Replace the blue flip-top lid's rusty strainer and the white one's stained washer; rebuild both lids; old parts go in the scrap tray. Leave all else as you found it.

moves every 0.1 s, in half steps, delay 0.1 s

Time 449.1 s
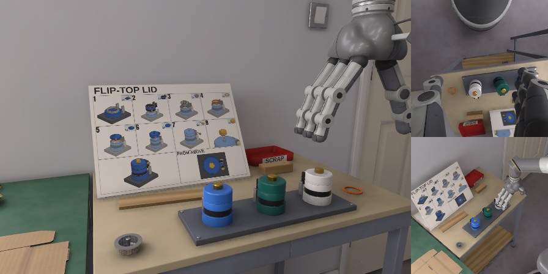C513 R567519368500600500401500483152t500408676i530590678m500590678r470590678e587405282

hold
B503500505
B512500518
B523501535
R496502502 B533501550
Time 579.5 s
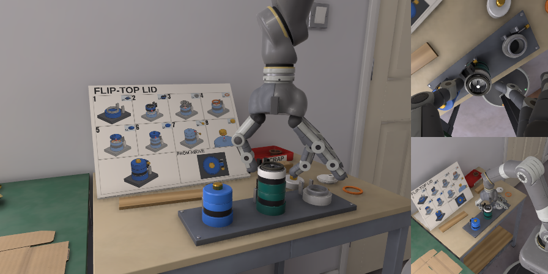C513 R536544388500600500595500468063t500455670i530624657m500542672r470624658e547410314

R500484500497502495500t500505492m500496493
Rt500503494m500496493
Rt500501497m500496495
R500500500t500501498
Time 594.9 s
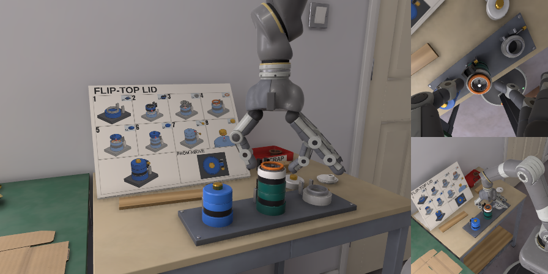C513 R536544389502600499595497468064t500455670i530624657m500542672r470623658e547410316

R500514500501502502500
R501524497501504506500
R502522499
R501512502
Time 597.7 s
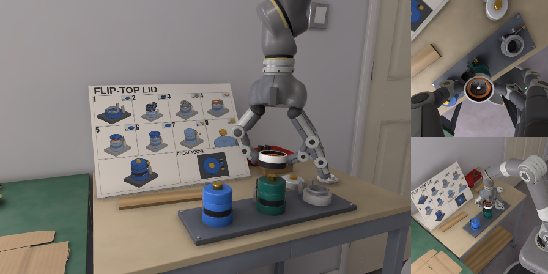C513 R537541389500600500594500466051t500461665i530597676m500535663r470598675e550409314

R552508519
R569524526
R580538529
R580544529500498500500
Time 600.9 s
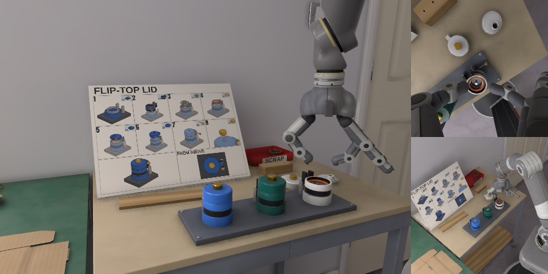C513 R571548407503600505594499466034t500469657i530623659m500527660r470623659e555415329

R543514563496506502500t500502500m500495500e520536557
R542522562497504504500t500504501m500495500e522540558
R544528561499504503500t500506501e518542558
R540532558499506503500m500498500e518546558
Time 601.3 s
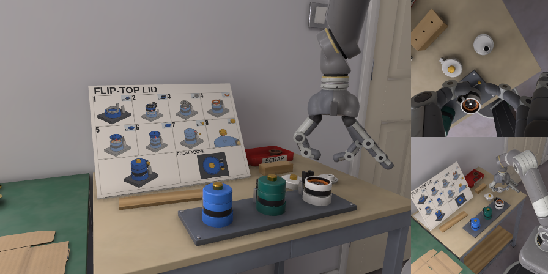C513 R580552421502600502593499463024t500472658i530623659m500520660r470623659e559424343

R537536555498506501500t500505500e521550555
R532536546498504501500t500504500e519546546
R525532537501502502500t500500499m500498499
R516526523501502502500t500503498i500499501m500493497r500499501
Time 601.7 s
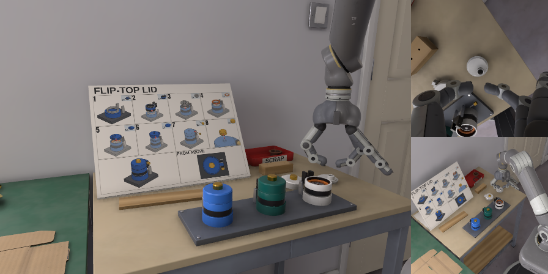C513 R587560431500600500592500460019t500476658i530623659m500519660r470623659e563435354

R508518512t500501499i500502498m500498499r500501498
R502510504t500504499i500499500m500496498r500499500
Rt500501501i500502498m500504502r500503497
Rt500501501i500504496r500503497
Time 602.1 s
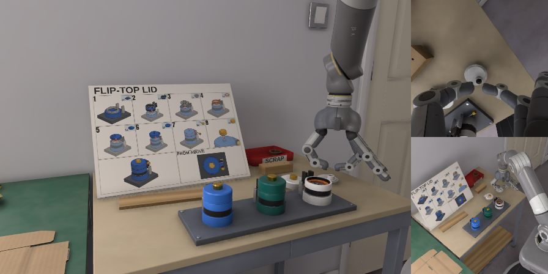C513 R589563433500600500591500459013t500479657i530620661m500515658r470619662e564437356

R500498500i500505496r500503497
Ri500505496r500503497
Rr500503497
R500506500i500501499r500507494
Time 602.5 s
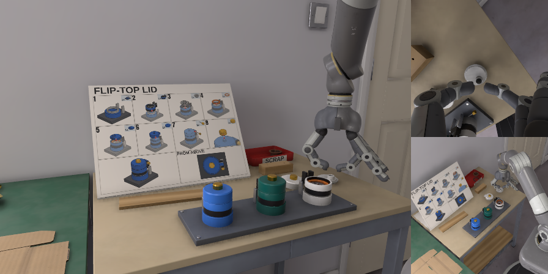C513 R589563433500600500591500459017t500479658i530624658m500519660r470618663e564437356

R500520500i500501499
R500524500500498500500
R500518500i500502498
R500508500
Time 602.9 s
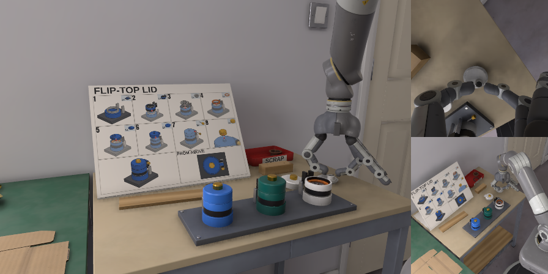C513 R589567433500600500592500460017t500479658i530623659m500519660r470624658e564439357

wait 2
R500500500t500505500i500502498m500495500
hold
Rt500505500m500495500
Rt500501500m500498500
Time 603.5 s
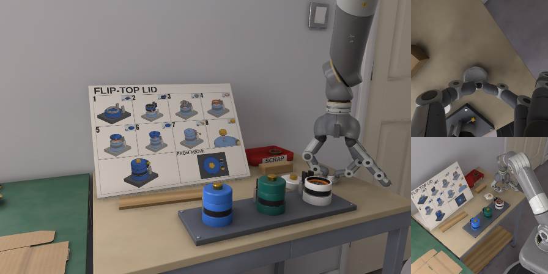C513 R588567433500600500592500460010t500482658i530622660m500516661r470624658e564439357

Rt500501498i500502498m500495497r500499500
Rt500504496i500498502m500490494r500496503
Rt500507496i500494505m500487493r500492506
Rt500507496i500492506m500488494r500493506
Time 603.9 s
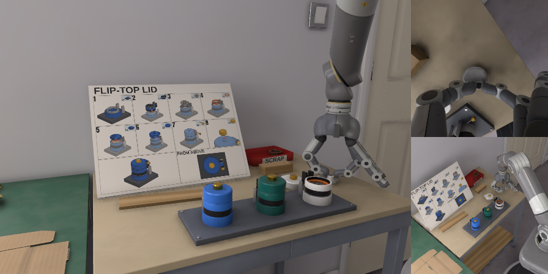C513 R589567433500600500592500460010t500481658i530619662m500514660r470616665e564439357

Rt500508496i500492506r500495504
Ri500494504r500497502
Ri500498501r500497502
hold
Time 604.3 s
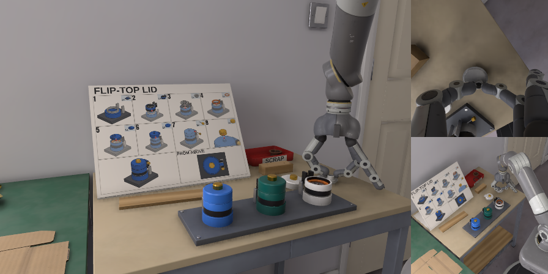C513 R589567433500600500592500460010t500481658i530606672m500514660r470609669e564439357

Ri500502498r500497502
R500498500
R500492500
R497482495
R491472487
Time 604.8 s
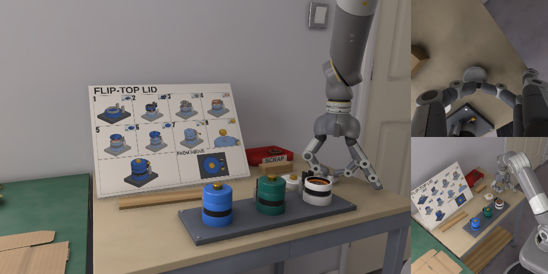C513 R589566433500600500592500460009t500481658i530602674m500514660r470607671e564438356

R482458469
R470446448
R459440431
R452442423
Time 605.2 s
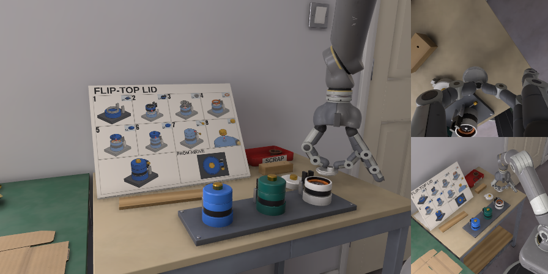C513 R583556424500600501592500460009t500481658i530602674m500514660r470607671e560426345

R450450418497502499500
R448458414
R452476419
R457498428498500501500
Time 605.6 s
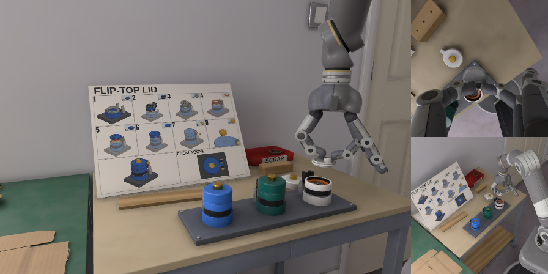C513 R572546406500600501591500459009t500481658i530602674m500514660r470607671e557414328

R470518448
R482528473
R494524492
R499512498
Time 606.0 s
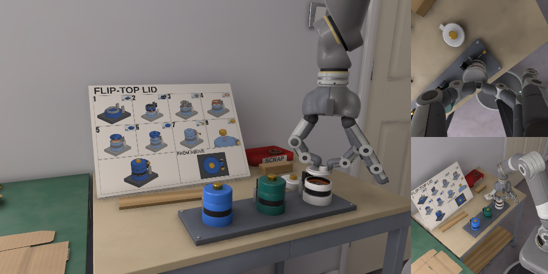C513 R567550397500600500591500459009t500481658i530602674m500514660r470607671e555413326

hold
hold
hold
R500508500500502500500
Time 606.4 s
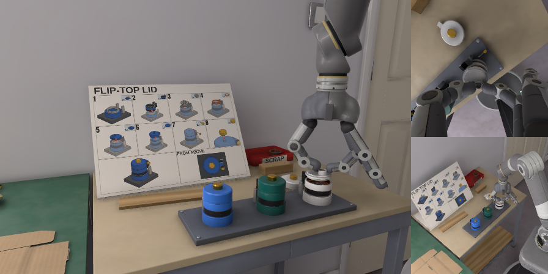C513 R567550397500600500591500459009t500481658i530602674m500514660r470607671e555413326

R502514499
R501514502500502500500
R500510500
R500512500
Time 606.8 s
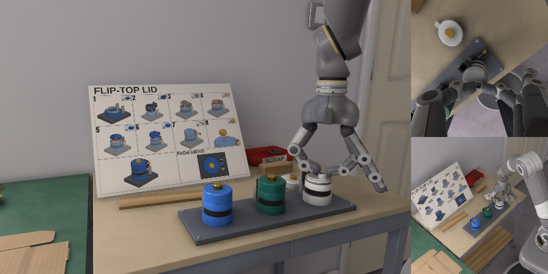C513 R567553397500600500591500458009t500481658i530602674m500514660r470607671e555414328

R500516500
R500524500
R500532500
R500534500
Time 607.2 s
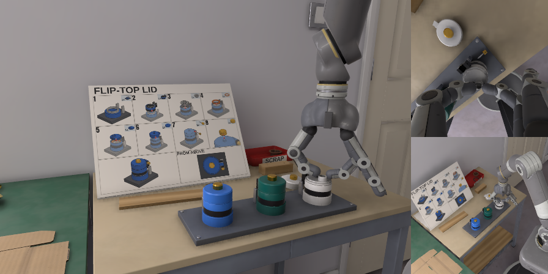C513 R567555397500600500591500458011t500482657i530602674m500516658r470607671e554415329

R500536500
R500538500
R502536499
hold
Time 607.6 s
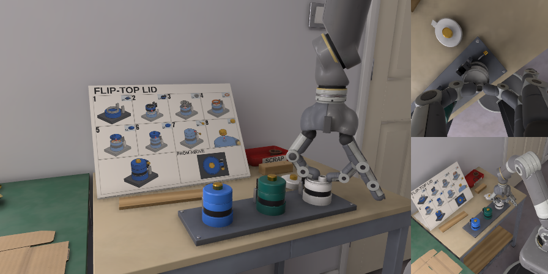C513 R567557397500600501591501458012t500482654i530602674m500517657r470607671e554416330

hold
R501520497
R501508497
R501498497
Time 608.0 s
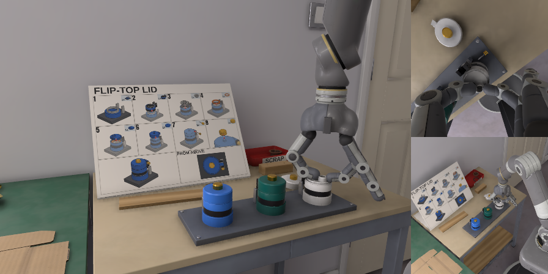C513 R567557397500600501591501458011t500482655i530602674m500517658r470607671e554416330

R501492497
R500490500
R500488500
Rt500508496m500486493
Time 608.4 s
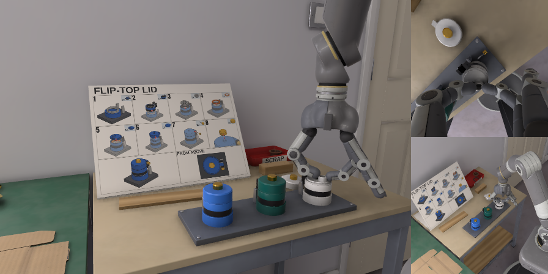C513 R567555397500600500591500458010t500482658i530602674m500515660r470607671e554415328

hold
Rt500509494
hold
R500496500
R500482500
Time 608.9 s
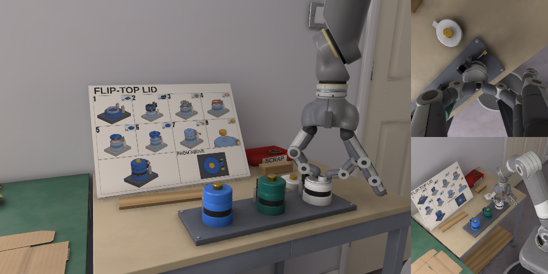C513 R567554397500600500591500458009t500482658i530602674m500514661r470607671e554415328

R500472500
R500480500500502500500
R499500498500504500500t500505499i500506496m500494497
R498508501t500499504i500523483m500501504r500518486
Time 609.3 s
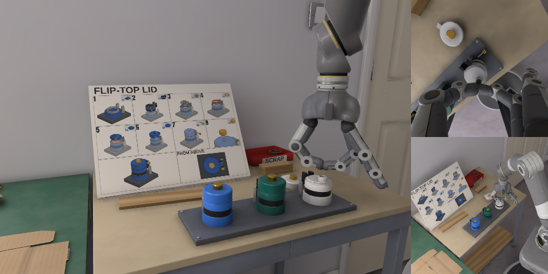C513 R567551397500600500590500456000t500487655i530602674m500506656r470607671e555413326

Rt500501503
Rt500503502
Rt500502500
Rt500503498i500501499m500494497r500501499
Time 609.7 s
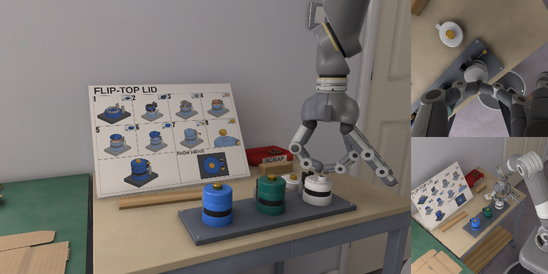C513 R567551397500600500590500456000t500488658i530624658m500508661r470624658e555414326

Rt500501499i500496503m500496498r500496503
R500500500i500495504m500496498r500495504
R498496505500496500500t500500499i500497502m500499498r500497503
R498492514503492501500t500496500i500502499m500505500r500501499
R494496537503486501500t500492501i500505496m500511500r500504496
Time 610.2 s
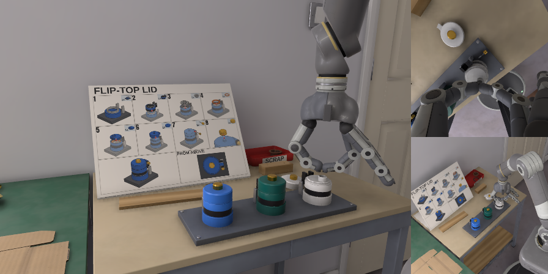C513 R566550398500600501591501459000t500487658i530620661m500508660r470620661e555414326

R488504564505478502500t500491501i500505496m500512500r500505496
R484516580505474502500t500493500
R484524584505474502500m500504500
R485530581506474504500
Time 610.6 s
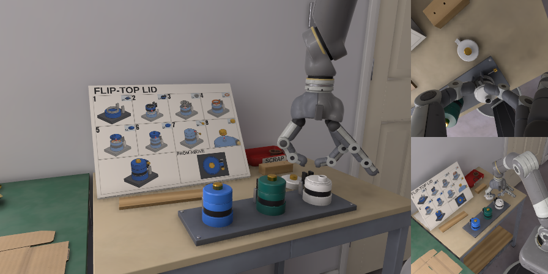C513 R563553414498600504597503476018t500478658i530625657m500520660r470625657e554421337

R486534574506476504500
R490532556506480504500
R494526532506486504500
R498516514
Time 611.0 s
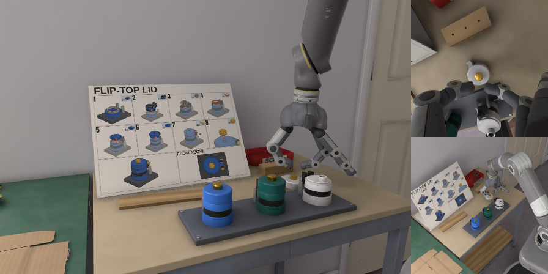C513 R561560427495600506599505492018t500478658i530625657m500520660r470625657e556428346

R500504504503498501500
hold
hold
R500502500
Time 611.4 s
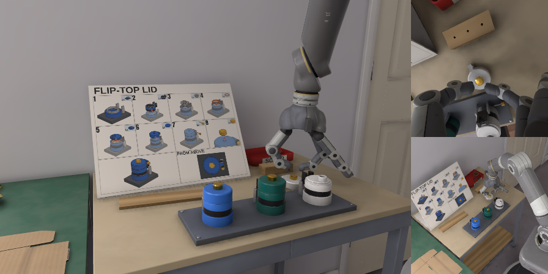C513 R561561427495600507600506493018t500478658i530625657m500520660r470625657e556429347

R500514500
R500524500
R500522500500498500500
R500512500
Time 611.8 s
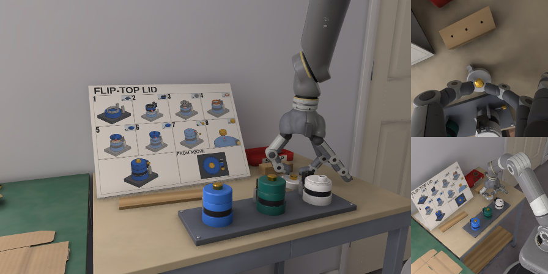C513 R561565427495600507600506493018t500478658i530625657m500520660r470625657e556431349

hold
hold
Rt500506500m500496500
Rm500495500
Rt500506500
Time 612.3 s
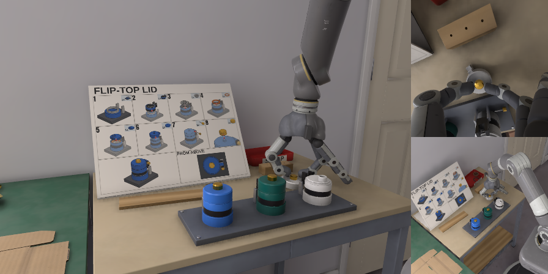C513 R561565427494600507600506493015t500480658i530625657m500518660r470625657e556431349

Rt500501500m500499500
Rt500502498i500499501m500495497r500498501
R502502499t500504496i500495504m500490494r500495505
Rt500507495i500491508m500486492r500493506
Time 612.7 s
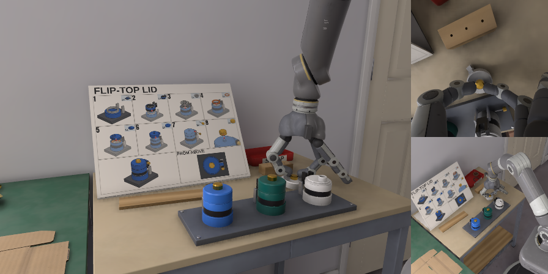C513 R561565427495600507600506493012t500482658i530624657m500517660r470623658e556431349

Rm500487493r500492506
Rt500508496i500492506r500492506
Ri500492506r500492506
Ri500492506r500492505
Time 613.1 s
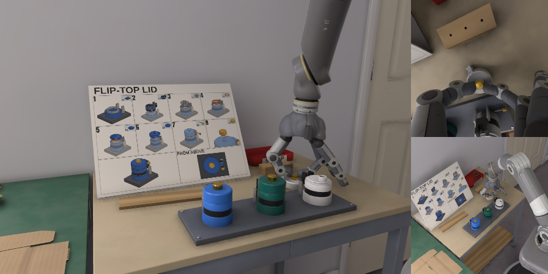C513 R561565427494600507600506493012t500481658i530614666m500517660r470614665e556431349

Ri500492505r500492505
R500496500i500496503r500492505
R500488500r500492505
R500472500i500498501r500492505
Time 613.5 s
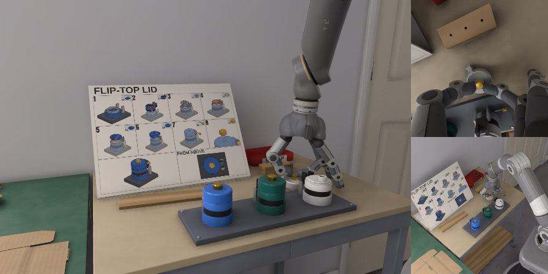C513 R561564427494600507600506493012t500481658i530607671m500517660r470605671e556430348

R499456498499502498500i500500499r500494503
R500438487497506499500
R504426471497510499500
R511434441496516496500r500498501
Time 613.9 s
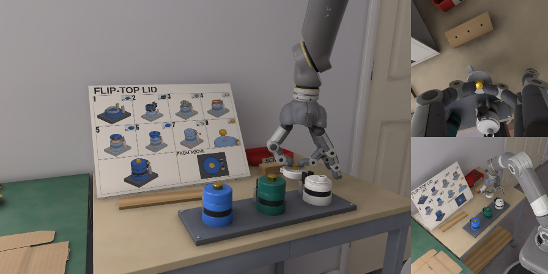C513 R561553425495600507599505490012t500481658i530602674m500516660r470597675e556423341

R513452415493520495500
R514474403492522497500
R518492406492522497500
R513508433492520497500
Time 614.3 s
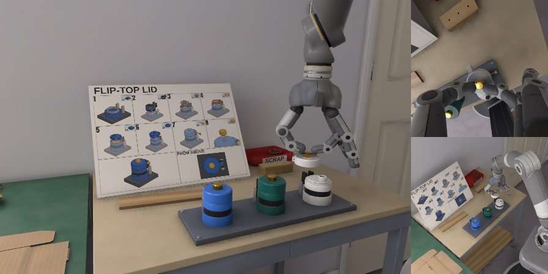C513 R564544407498600504597503475012t500481658i530602674m500516660r470596676e556413326

R505516462494514496500
R501514484
hold
R502500499
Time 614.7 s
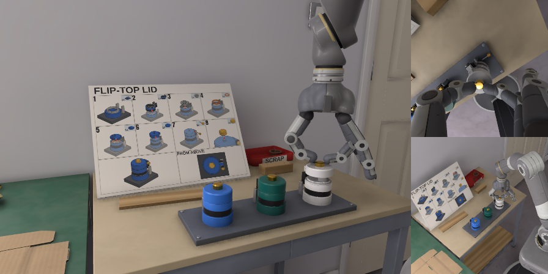C513 R566547399500600501594500467012t500481658i530602674m500516660r470596676e555413325

R500500500498500501500
R500500500
hold
hold
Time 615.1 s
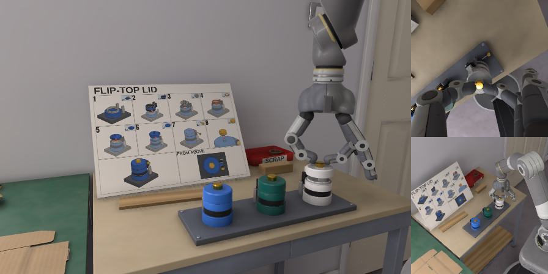C513 R566547399500600500594500467012t500481658i530602674m500516660r470596676e555413325

R500500500503502501500
R500502500505504502500
R500504500
R500506500
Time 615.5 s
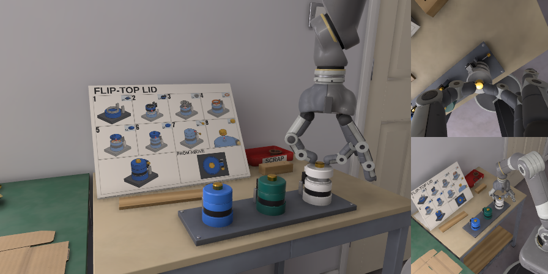C513 R566547399499600502594502465012t500481658i530602674m500516660r470596676e555413325

R500510500502500499500
R500512500
R500510500
R500508500
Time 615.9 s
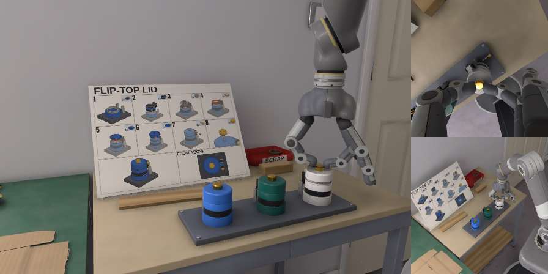C513 R566549400499600503594502465012t500481658i530602674m500516660r470596676e555413326

R500506500
R500504500
hold
R500502500
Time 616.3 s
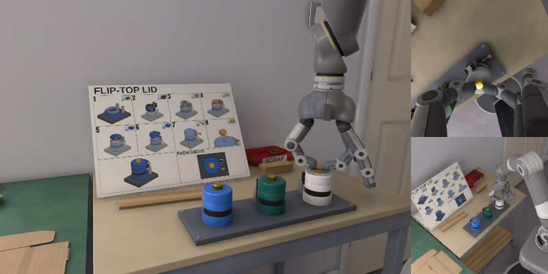C513 R566550400499600503594502465012t500481658i530602674m500517660r470596676e555414326

hold
hold
Rt500506497i500505497m500490496r500499500
Rt500502499i500502499m500497499r500499500
Rt500499500i500501500m500501500r500501500
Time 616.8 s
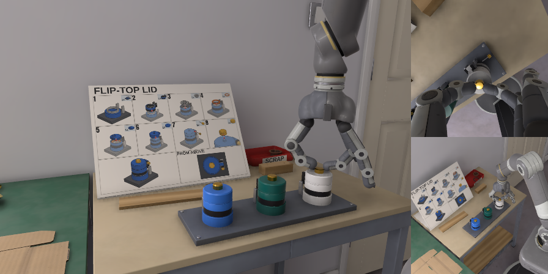C513 R566550400499600503594502465012t500481658i530603674m500517660r470595676e555414326

Rt500498500i500499500m500502500r500501500
Rt500497500m500503500
Rt500497500i500506496r500508496
Ri500514491r500516491
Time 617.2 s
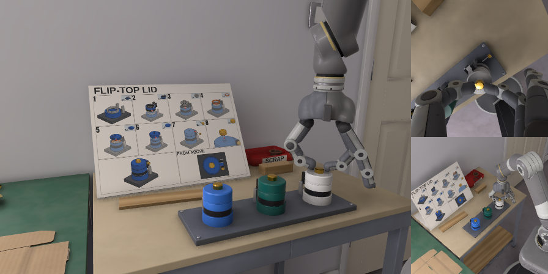C513 R566551400499600503594502465017t500479658i530603673m500519660r470597676e555414326

Ri500516489r500517490
Ri500513491r500514491
R500498500i500510492r500511492
Ri500507494r500508494
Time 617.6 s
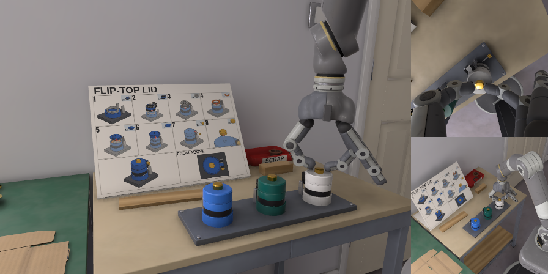C513 R566550400499600503594502465018t500478658i530620661m500520660r470617664e555414326

R500494500
R502488499500502500500i500503497r500505495
R504480503499512498500r500504496
R506476508497522499500t500503500m500497500
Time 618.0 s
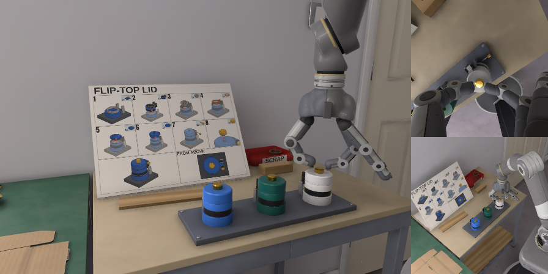C513 R566548400500600503592501462018t500478658i530622659m500520660r470622659e554413325

R509482513497530499500t500502499i500502498m500497498r500501499e497502504
R517492516496534497500t500503500i500503497m500497500r500501499e495508512
R519502520496536497500t500502499i500502498m500496498r500499501
R520512521496538497500t500501500i500504497m500499501r500501499
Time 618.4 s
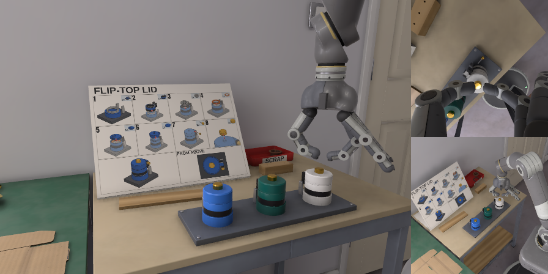C513 R569546403502600500580499440012t500481657i530621661m500516659r470624657e553415327

R521518523498538496500t500502499i500503497m500496499r500499501
R521524521496536497500t500499500i500504496m500501501r500501499
R521532521496536497500t500500501i500502498
R521538519497536499500
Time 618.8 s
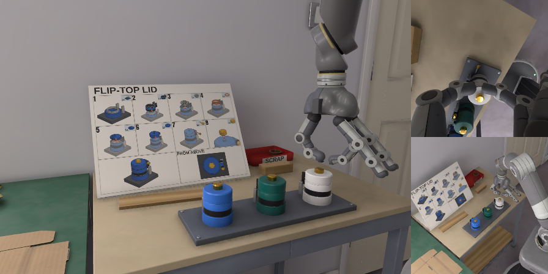C513 R574551408503600496559495419011t500481657i530624657m500515659r470624657e549421336

R519548515497536499500
R517556512497534499500
R511552508499524498500
R505538502500514500500
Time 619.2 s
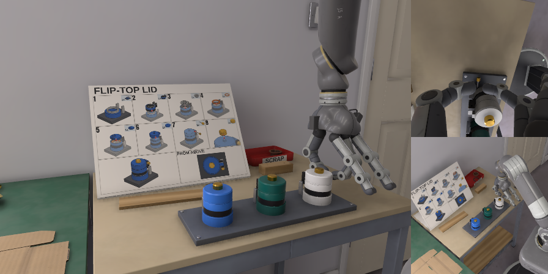C513 R577562411503600493538493408012t500481658i530625657m500516660r470625657e547430345

R502518499
hold
hold
hold
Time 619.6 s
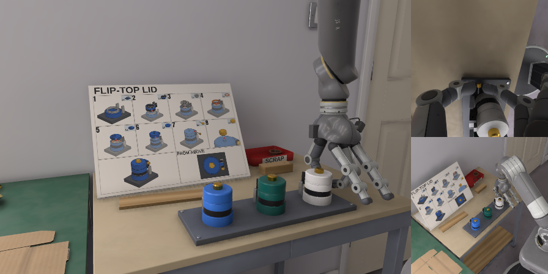C513 R578565410502600493535493407012t500481658i530625657m500516660r470625657e547431346

hold
R497510499
R496518497
R498518496
R499510498
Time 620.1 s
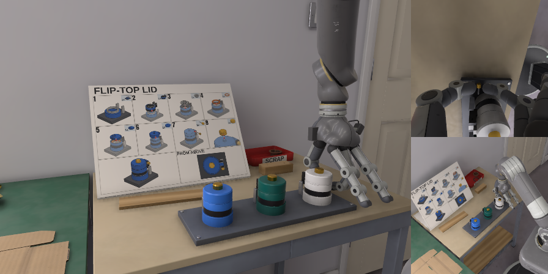C513 R577567410502600493536493407012t500481658i530625657m500516660r470625657e547432347

R500504500
hold
hold
Rt500505500m500496501
hold
